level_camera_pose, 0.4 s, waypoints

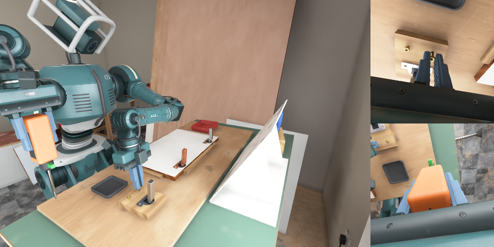R -331 175 408, 11 99 -6, -51 0 -86, 42. L -150 370 520, 12 99 -8, 50 1 86, 8. Base. Camera 430, 0 32 95, 100 1 0
R417544352511599494449500414042 L462593380512599492550501586008 B500500500

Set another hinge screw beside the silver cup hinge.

R417544352511599494449500414032 L462594380512599492550501586000
